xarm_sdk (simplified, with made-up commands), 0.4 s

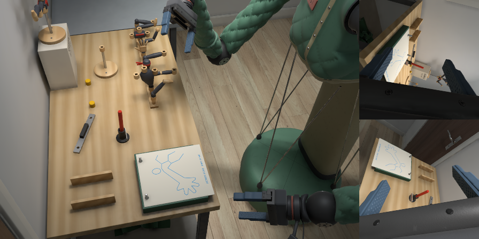R 646 37 333, 35 85 -40, 65 9 76, 110. L 581 546 151, 89 -37 -26, 24 -10 97, 88. Base. Camera 856 989 1071, -15 -64 -75, -98 22 1
right.set_servo_cartesian([646.1, 36.7, 332.9, 117.8, -31.0, 142.2])
right.set_gripper_position(850)
left.set_servo_cartesian([581.0, 545.7, 150.8, 105.1, 0.0, 67.3])
left.set_gripper_position(680)
base.move(0.0, 0.0, 0.0)

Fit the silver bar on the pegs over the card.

right.set_servo_cartesian([674.2, 67.6, 322.8, 119.7, -9.3, 153.2])
left.set_servo_cartesian([580.8, 545.8, 150.7, 105.1, 0.1, 67.3])
base.move(0.0, 0.1, 0.0)
